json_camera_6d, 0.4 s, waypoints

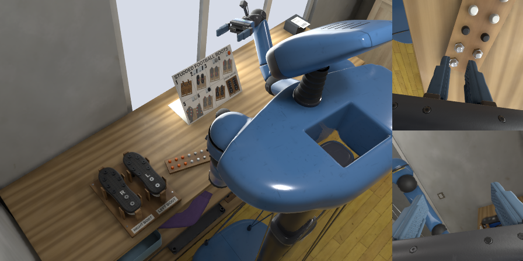R 136 -396 1512, -63 51 -59, -77 -34 54, 94. L 117 72 1837, -4 61 79, -51 -70 51, 25. Base. Camera 2388, 4 -61 -79
{"right": {"position": [0.136, -0.396, 1.512], "rotation": [-0.072, -0.792, -0.606, -0.773, -0.340, 0.536], "gripper": 0.094}, "left": {"position": [0.117, 0.072, 1.837], "rotation": [-0.861, 0.379, -0.339, -0.506, -0.697, 0.507], "gripper": 0.025}, "base": [0.000, 0.000, 0.000]}

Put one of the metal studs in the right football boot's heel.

{"right": {"position": [0.136, -0.396, 1.512], "rotation": [-0.071, -0.793, -0.605, -0.773, -0.339, 0.536], "gripper": 0.094}, "left": {"position": [0.146, 0.087, 1.880], "rotation": [-0.926, 0.270, -0.263, -0.374, -0.742, 0.557], "gripper": 0.025}, "base": [0.000, 0.000, -0.001]}
